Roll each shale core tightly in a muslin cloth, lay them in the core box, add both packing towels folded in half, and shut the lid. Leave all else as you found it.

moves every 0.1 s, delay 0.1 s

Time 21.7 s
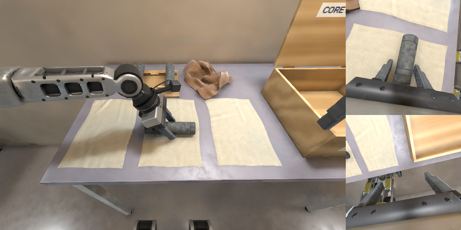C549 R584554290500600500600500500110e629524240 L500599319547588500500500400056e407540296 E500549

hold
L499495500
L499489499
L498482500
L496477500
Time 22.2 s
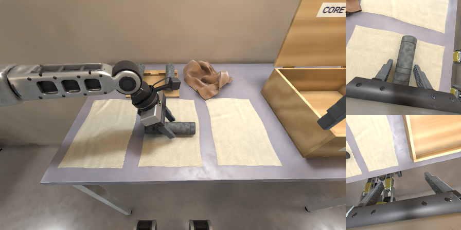C549 R584554290500600500600500500110e629524240 L500596319547588500499500400056e406540296 E500549

L494477500
L492481499500500502495
L490487494500500507500
L488493488500500512497
L487496481500500514500
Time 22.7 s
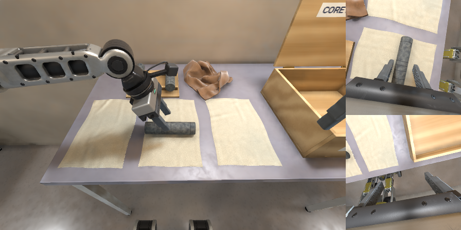C549 R584554290500600500600500500110e629524240 L495586317541591500500500400048e404534295 E500549

L486497477500500514496e505483503
L486499477500500513500e507483503
L487502477500500513495
L488508477499500512500
L489513478499500511496
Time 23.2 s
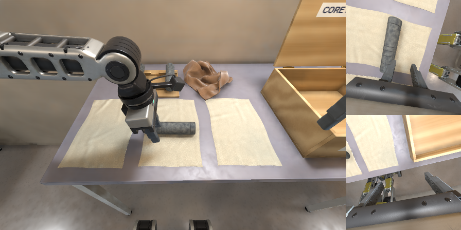C549 R584554290500600500600500500110e629524240 L487587304515599500500500400039e408525297 E500549

L490516480500500510500
L492517482500500509500
L494514486500500507500
L496510490500500504500
L498505495500501502500
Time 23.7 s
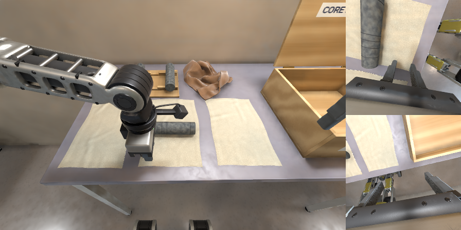C549 R584554290500600500600500500110e629524240 L484594296501600500500500400035e412526300 E500549

L499502498
hold
L500500500
hold
R499500500
R496501500500501502500
R491501501500502504500
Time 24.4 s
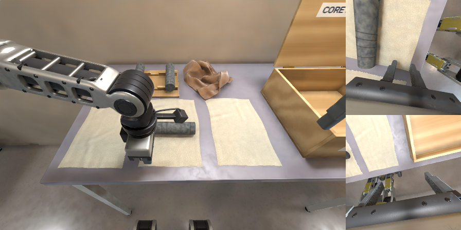C549 R583554290499600500600501500110e629524240 L483595295500600500499500400035e412527300 E500549

R486502501500504506500
R481502501500505508500
R476502501499506510500
R472502501498508513500
R467500500497510515500
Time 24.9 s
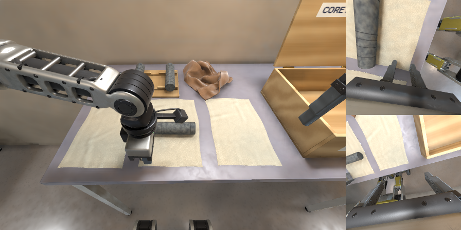C549 R574555291485599500599515491110e629523241 L483595295500600500499500400035e412527300 E500549

R463498499495512517500
R459496499494514519500
R455494498491516520500
R453490497488517522500
R452485498485519523500
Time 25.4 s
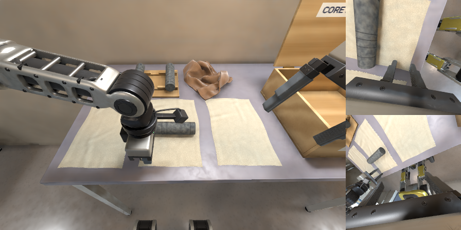C549 R549553290449586495580545460110e629521244 L483595295500600500499500400035e413527300 E500549

R452481499482522524500
R453477500478523525500
R455473503474524526500
R458471507470526526500
R463469512466527526500
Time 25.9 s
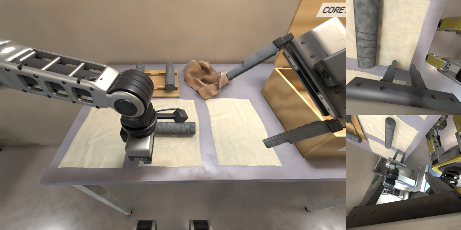C549 R525540291415552495530541414110e627519248 L483595295500600500499500400035e412527300 E500549

R468469517462527526500
R474472523459527526500e498504511
R481476529456528525500e498505511
R487482534454528525500
R493490538453527524500
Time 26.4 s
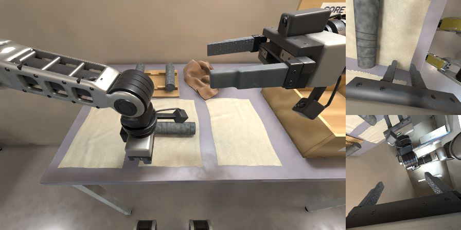C549 R512527304403513520477467409110e626519254 L483595295500600500499500400035e412527300 E500549

R499499541452527523500
R503509542451528522500
R506519540452529520500
R508529536454529516500
R508537530455528513500
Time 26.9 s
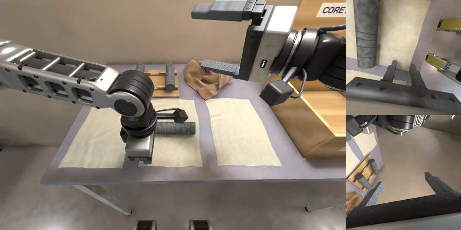C549 R513533325420514558474405486110e623519263 L483595295500600500499500400035e412527300 E500549

R508544522458526508500e487498524
R507546512461524503500e486501525
R506546502464521500500e484499524
R505545493467519497500e484497523
R505543486469517494500e484497522
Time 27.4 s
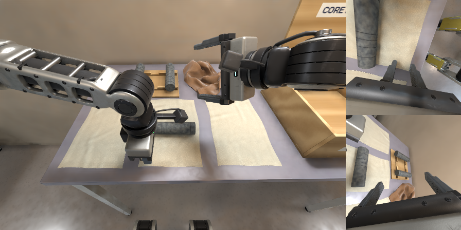C549 R516555331444551565489418556110e617519274 L483595295500600500499500400035e412527300 E500549

R506538479471514491500e482498521
R506534474473512490500e484499519
R506530470475510489500e484499518
R507525469477509489500e484500516
R508520468479507489500e484501514
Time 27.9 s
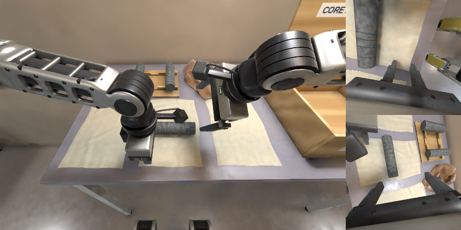C549 R520575316472589537497461592110e607518286 L483595295500600500499500400035e413527300 E500549

R508515469481506489500e485501513
R507510471484504489500e486500512
R507508473486503490500e487501510
R507505476487502491500e490501508
R507502480489502492500e493500506
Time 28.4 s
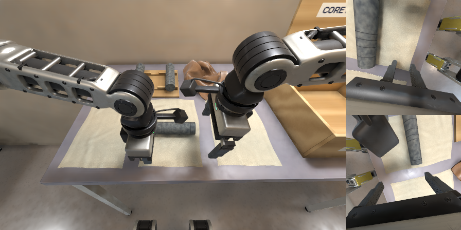C549 R524581300492599510500490600110e600519292 L483595295500600500499500400035e413527300 E500549

R505501484492501494500e493500505
R504501489494501495500e495501504
R502501493496500497500
R501500496
hold
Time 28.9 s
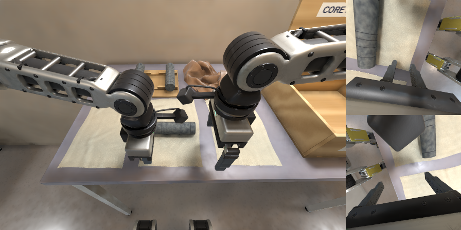C549 R526581295500600500500500600110e598519293 L483595295500600500499500400035e412526300 E500549

hold
hold
R498502500500500499495
R496505500500500499484 L500501500
R494508500 L500502500
R493511500500500500485 L500502500
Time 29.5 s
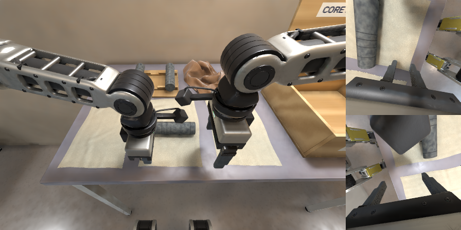C549 R525582295500600500500500600094e596520295 L483595295500600500499500400035e413527300 E500549

R491513500 L500502500
R489514501500501500486 L500503500
R488515500 L500503500
R489515500500500500485 L500503500
R489514500 L500503500
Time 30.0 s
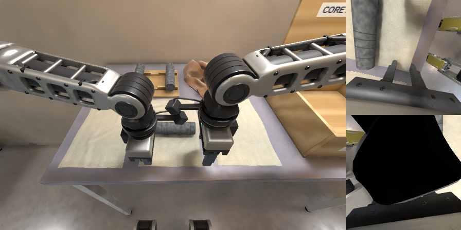C549 R520589295501600500501500600065e591523298 L483596295500600500499500400035e413527300 E500549

R489514501500500501489 L500503500
R490513500 L500502500
R492512500500500500495 L500502500
R493509500
R495506500 L500501500
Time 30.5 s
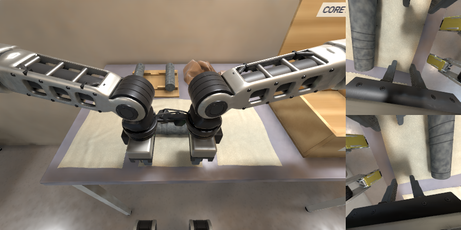C549 R515596295500600500501500600034e585527301 L483597295500600500499500400035e413528300 E500549

hold
hold
hold
R500501500
R500502500 L500502500
R500503500 L500503500
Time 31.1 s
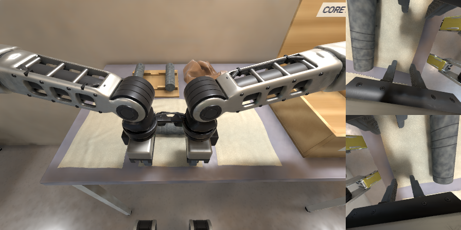C549 R513598295500600500501500600034e583529302 L483598295500600500499500400035e413528300 E500549

R500503500 L500504500
R500503500 L500503500
R500503500 L500503500
R500504500 L500503500
R500504500 L500504500
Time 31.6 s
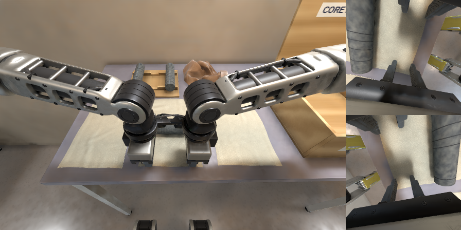C549 R513600295500600500501500600034e583529302 L483600295500600500499500400035e413529300 E500549

R500503500 L500504500
R500503500 L500503500
R500503500 L500503500
R500500500 L500500500
L500500500500500500497
hold
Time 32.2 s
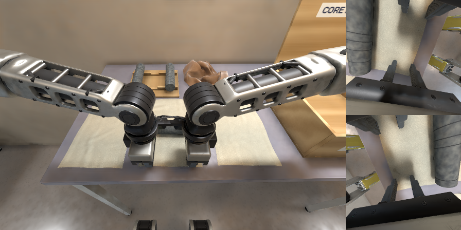C549 R513601295500600500501500600034e583530302 L483601295500600500499500400035e413530300 E500549

hold
hold
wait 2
R500501500 L500501500500500500503
L500502500500499500503
R500502500 L500503500
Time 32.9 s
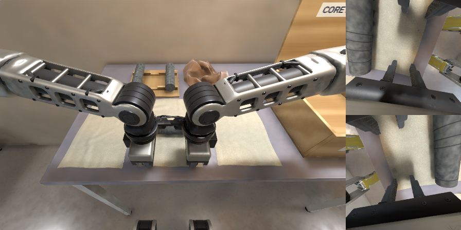C549 R513601295500600500501500600034e583530302 L483601295500600500500500400035e413530300 E500549

L500503500500500500497
R500503500
R500503500500500500496 L500503500500500500495
L500503501
R500502501500500500494 L500503502500500500496
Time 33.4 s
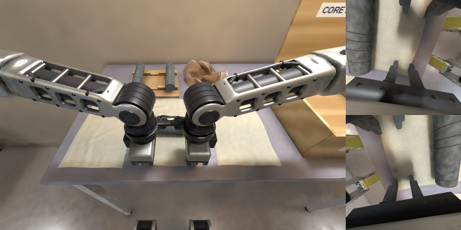C549 R513601295500600500501500600030e583530302 L484601295500600500499500400028e413530301 E500549

R500502502 L500503503
R501502503500500500497 L499502503500500500495
R501502504 L499503503
R500502504500500500494 L500503503500500500496
R500502503 L500503503
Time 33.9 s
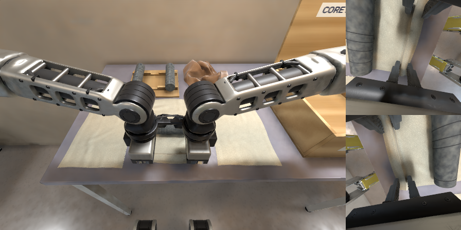C549 R513601296500600500501500600016e584530302 L483601296500600500499500400016e413530301 E500549

R500503503500500499497 L500503503500499500496
L499502503
R501502503501500500496 L499502503500500500497
R501502504 L500503503
R501502504500501500497 L500502503500500501497
